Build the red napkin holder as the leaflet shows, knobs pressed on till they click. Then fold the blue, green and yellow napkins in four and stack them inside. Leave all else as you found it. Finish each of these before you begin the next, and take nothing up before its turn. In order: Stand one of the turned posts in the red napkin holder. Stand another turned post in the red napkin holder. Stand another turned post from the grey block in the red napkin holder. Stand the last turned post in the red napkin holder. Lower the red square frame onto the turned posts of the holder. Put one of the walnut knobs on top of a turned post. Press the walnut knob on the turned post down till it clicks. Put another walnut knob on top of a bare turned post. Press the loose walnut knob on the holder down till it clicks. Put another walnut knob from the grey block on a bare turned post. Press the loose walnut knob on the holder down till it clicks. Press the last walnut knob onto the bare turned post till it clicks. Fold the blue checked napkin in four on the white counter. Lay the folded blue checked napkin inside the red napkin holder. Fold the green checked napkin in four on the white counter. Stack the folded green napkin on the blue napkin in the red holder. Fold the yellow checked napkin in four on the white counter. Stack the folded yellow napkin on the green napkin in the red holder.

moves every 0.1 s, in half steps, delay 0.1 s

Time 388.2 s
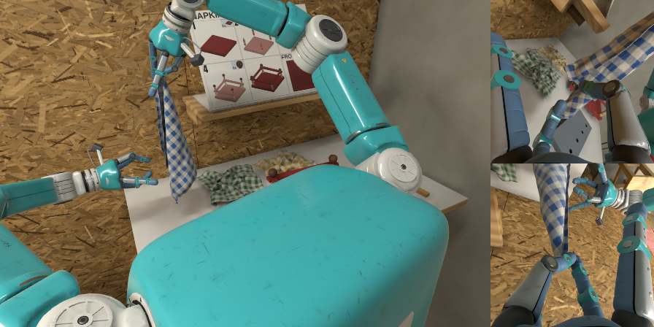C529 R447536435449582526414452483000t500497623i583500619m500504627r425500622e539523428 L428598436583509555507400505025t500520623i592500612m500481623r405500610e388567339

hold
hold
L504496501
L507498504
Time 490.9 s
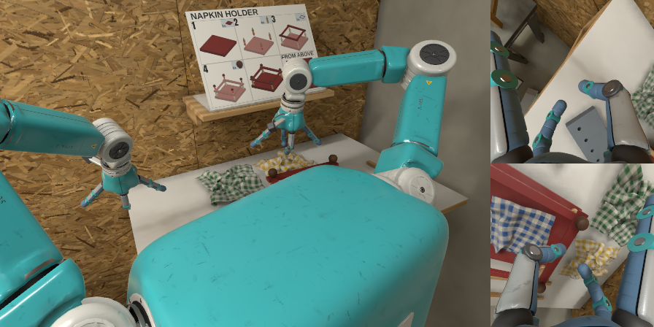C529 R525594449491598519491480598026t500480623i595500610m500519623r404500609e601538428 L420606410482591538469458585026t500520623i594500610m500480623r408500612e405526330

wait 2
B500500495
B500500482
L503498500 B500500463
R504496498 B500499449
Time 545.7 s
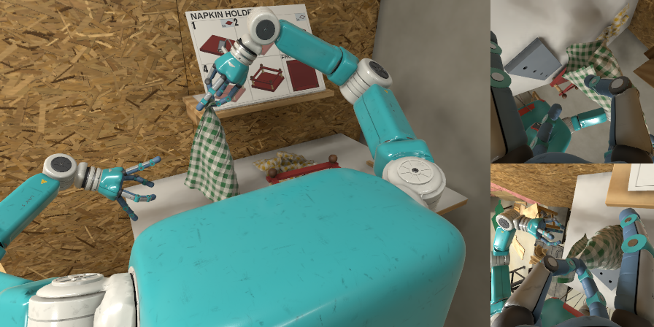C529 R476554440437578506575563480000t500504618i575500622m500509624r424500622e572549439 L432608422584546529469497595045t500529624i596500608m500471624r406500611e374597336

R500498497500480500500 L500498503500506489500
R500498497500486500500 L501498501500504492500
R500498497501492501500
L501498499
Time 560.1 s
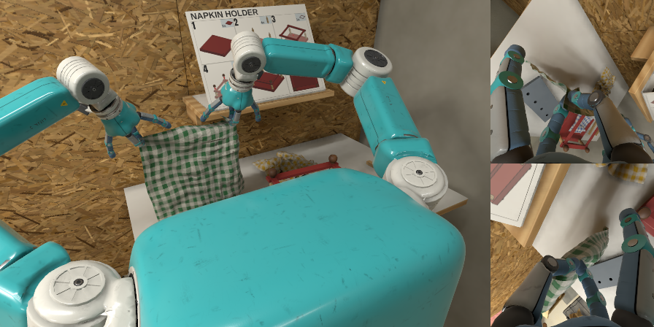C529 R488570448477585548513551415000t500504618i575500622m500509624r424500622e569541436 L433571422514581557457453577000t500501621i576500622m500495623r425500622e380554342

hold
hold
hold
hold
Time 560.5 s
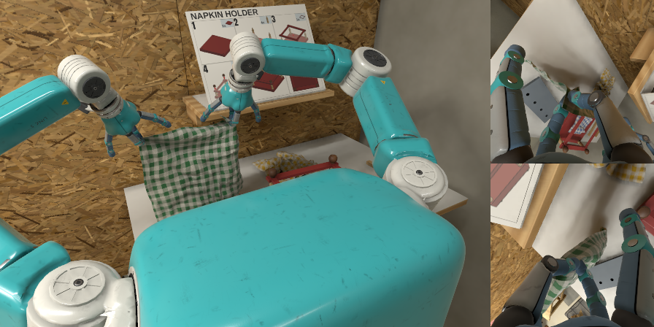C529 R488570448477585548512551415000t500504618i575500622m500509624r424500622e569541436 L433571422514581557457453577000t500501621i576500622m500495623r425500622e380554342

hold
hold
hold
hold
hold
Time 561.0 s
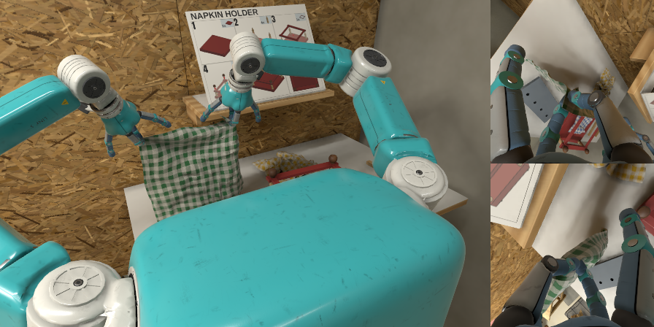C529 R488570448477585548512551415000t500504618i575500622m500509624r424500622e569541436 L433571422514581557457453577000t500501621i576500622m500495623r425500622e380554342

hold
hold
hold
R501498499499504501500 L500496497499498501500
R501496499496510504500
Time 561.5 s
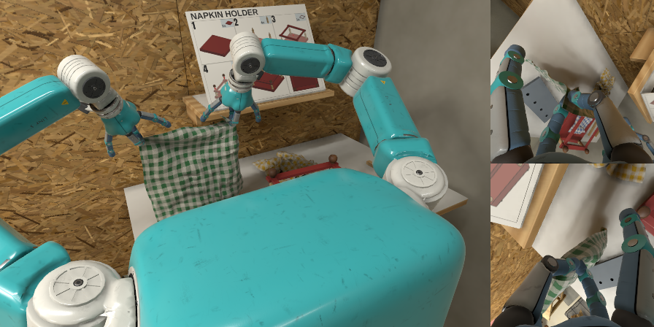C529 R488570448477585548512551415000t500504618i575500622m500509624r424500622e569541436 L433571422513581557457453577000t500501621i576500622m500495623r425500622e380554342

R501496499495518509500 L501496499499500501500
R501496499493524513500 L501498499499500501500
R501496499492528514500 L500498497497500503500
R501496499492530514500 L500496497
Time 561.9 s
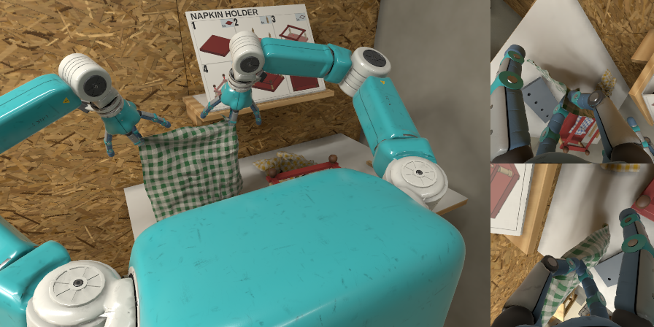C529 R488570448478585547492547412000t500504618i575500622m500509624r424500622e569542436 L433571422512583555457454578000t500501621i576500622m500495623r425500622e380553343

R500498497492530517500 L500496497497500503500
R500496497492530517500
R503496500491530516500 L501496499497498503500
R501496499491530516500
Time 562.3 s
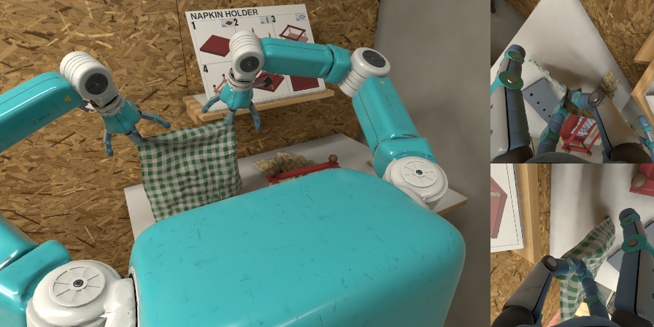C529 R488570448478585547470540413000t500504618i575500622m500509624r424500622e569542436 L432571421511584554458455579000t500501621i576500622m500495623r425500622e381553343

R501496499491530516500 L501496499497500503500
R501496499492530514500 L500496497496500502500
R501496499494530516500
R501496499492530517500 L500496497497500503500
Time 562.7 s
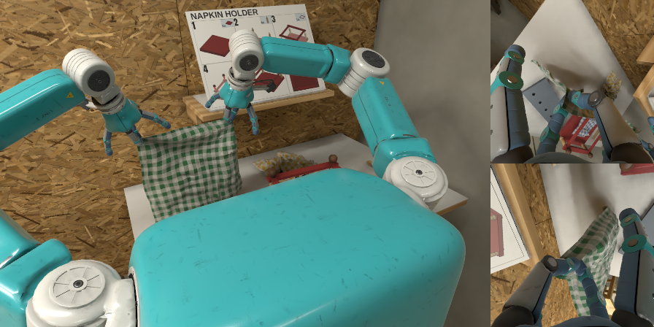C529 R488570448479586547444528422000t500504618i575500622m500509624r424500622e568542436 L432570421509585552458456579000t500501621i576500622m500495623r425500622e382552344

R501496499491530516500e503494497
R501496499491530516500 L501496499497498503500
R501496499492530517500
R501498499491530516500 L500496497497500503500
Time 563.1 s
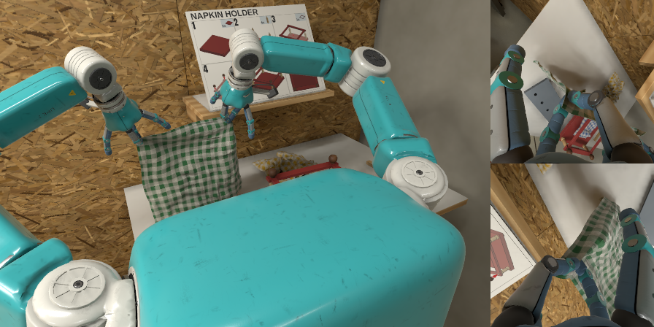C529 R488570448478586546427517434000t500504618i575500622m500509624r424500622e569541436 L432570421507586550458457580000t500501621i576500622m500495623r425500622e382551345

R501496499491530516500 L500496497496500502500
R501496499492530514500
R501496499492530514500 L500498497497500503500
R500496497492526514500
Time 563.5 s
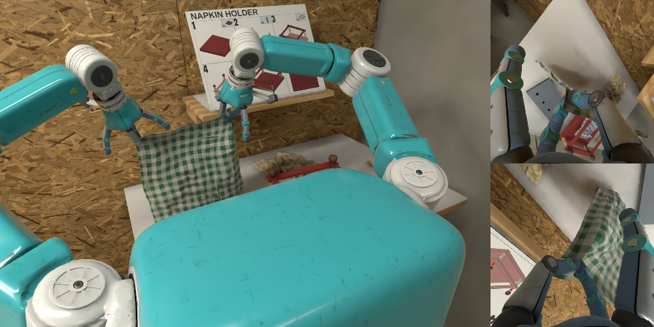C529 R488570448479587545413504451000t500504618i575500622m500509624r424500622e569542436 L432570421506587548458458581000t500501621i576500622m500495623r425500622e383551346

R501496499495520512500 L501496499499500501500
R501496499497512506500
R501498499500506503500
hold
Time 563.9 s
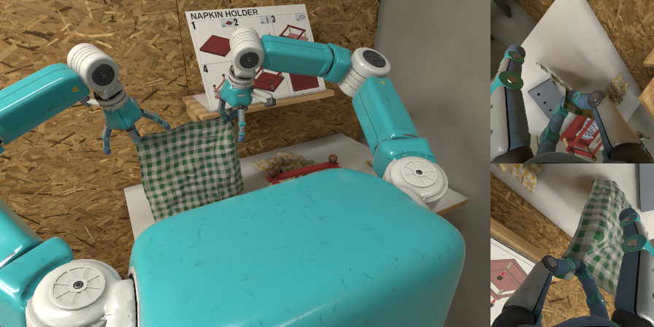C529 R488569448478587545407496463000t500504618i575500622m500509624r424500622e569542436 L432570421505588547459459581000t500501621i576500622m500495623r425500622e384550346

hold
hold
hold
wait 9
R500496497497504503500
